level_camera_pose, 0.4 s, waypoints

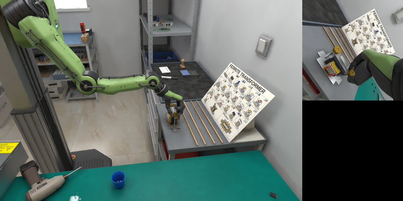R 118 577 768, 13 94 -32, 93 0 38, 17, tips 15 30 124, 24 62 126, 6 62 125, -10 40 65. Base. Camera 1519, 0 54 84, 100 1 0
R530644442513594468593500538017t500500500i500500500m500500500r500500500 B500500500

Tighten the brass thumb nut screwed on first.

R530644442509596475596498528001t504537483i496481492m499483492r500500496
